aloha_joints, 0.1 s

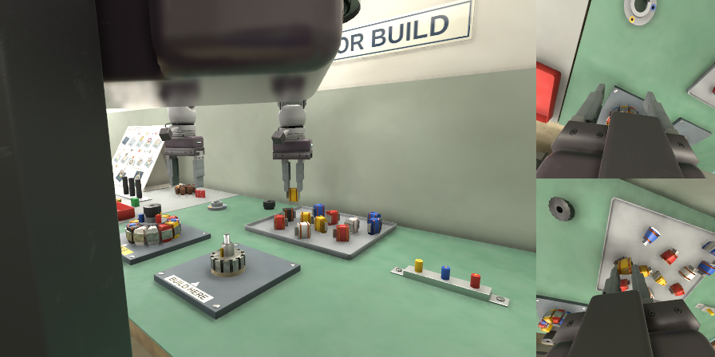R joints -1 66 16 62 -1 35 11, 559 -184 98, 1 -1 -100, -17 -98 0, 23. L joints -10 65 20 55 0 41 -9, 562 105 110, -1 0 -100, -32 -95 0, 71. Torso joints 847. Base. Camera -258 -197 259, 98 10 -17, 9 -100 -2
[-0.166, 1.127, 0.351, 0.954, -0.005, 0.713, -0.155, 0.76, -0.014, 1.149, 0.282, 1.090, -0.013, 0.607, 0.199, 0.25, 0.847, 0.000, 0.000, 0.000]

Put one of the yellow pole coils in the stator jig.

[-0.166, 1.127, 0.351, 0.953, -0.005, 0.712, -0.155, 0.76, -0.041, 0.929, 0.437, 1.356, 0.002, 0.419, 0.265, 0.15, 0.847, 0.000, 0.000, 0.000]
